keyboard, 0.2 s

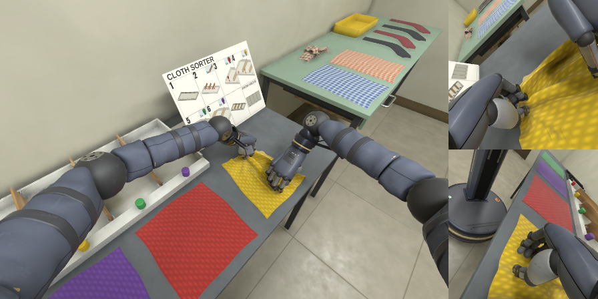R 194 585 384, -1 100 -2, -76 -2 -65, 20, tips 15 29 124, 21 65 125, 4 65 125, -13 65 122, -27 67 109. L 76 585 509, 1 100 1, -74 2 -68, 0, tips 16 -48 121, 23 -58 126, 5 -55 125, -13 -51 122, -28 -53 109. Base. Head 0 47. Camera 596, 0 73 68, 100 0 0

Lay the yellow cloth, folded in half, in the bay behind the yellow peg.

R> r1 L> r1
